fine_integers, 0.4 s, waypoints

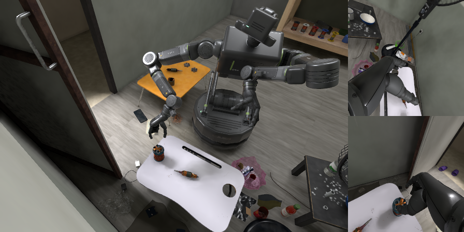R 552 -395 494, 42 17 -89, 37 -93 1, 40, tips 15 9 125, 15 84 126, 6 43 74, -10 41 66, -21 39 60. L 479 15 714, 77 -48 -41, -33 -86 38, 96, tips 15 12 123, 21 -106 124, 4 -106 125, -13 -107 122, -28 -104 102. Camera 1119 -167 1401, -62 -15 -77, -25 97 1
55183,-39477,49399,-29213,-5703,-6996,3975,1491,891,12450,1489,8418,12565,613,4315,7445,-985,4053,6579,-2133,3945,5968,47868,1490,71407,22780,-1427,12937,9600,1503,1195,12310,2112,-10563,12425,395,-10616,12531,-1257,-10692,12153,-2815,-10436,10223

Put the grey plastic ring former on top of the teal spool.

54043,-39058,55265,-27932,-5445,-10059,3955,1495,927,12444,1473,8477,12567,614,4316,7457,-986,4050,6542,-2070,3946,5883,47879,1512,71410,22773,-1420,12947,9600,1503,1195,12310,2112,-10562,12425,395,-10616,12531,-1257,-10692,12153,-2815,-10436,10223
